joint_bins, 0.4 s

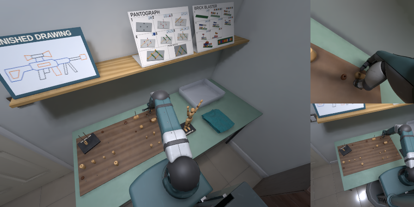R joints 16 77 70 -3 0, 710 -165 26, -3 1 -100, 96 -27 -3, 20, tips 15 22 124, 15 71 126, 7 43 75. Torso joints 755. Base. Head -28 47. Camera 11 136 947, 61 -32 -73, -46 -89 0

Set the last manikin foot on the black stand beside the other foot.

128 129 128 128 128 40 128 132 128 128 123 128 128 128 128 128 128 128 128 128 128
